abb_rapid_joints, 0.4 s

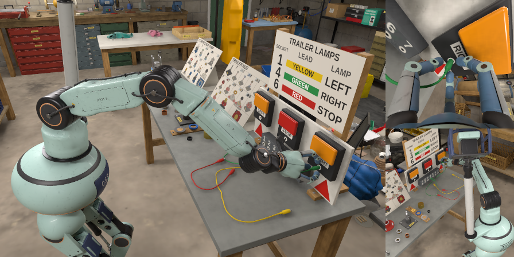R joints 14 60 64 -66 -37 109, 822 -80 964, 88 33 -35, 47 -75 47, 30, tips 0 -23 146, 20 11 146, -20 12 147. Torso joints 288. Base. Camera 430 -835 1545, -2 87 -50, 100 2 1
MoveAbsJ [14.4,59.5,64.4,-65.9,-36.7,108.8], vmax, fine, tool0;
g_MoveTo 29.5;
Set_thumb [0.0,-22.7,146.4];
Set_index [19.7,11.3,146.3];
Set_middle [-19.8,11.5,146.6];
Set_torso [288.3];
Set_base [0.0,0.0,0.0];

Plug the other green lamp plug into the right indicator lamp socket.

MoveAbsJ [15.9,53.8,72.6,-64.7,-38.7,106.1], vmax, fine, tool0;
g_MoveTo 29.8;
Set_thumb [0.0,-22.6,146.4];
Set_index [19.8,11.5,146.8];
Set_middle [-19.6,11.6,146.7];
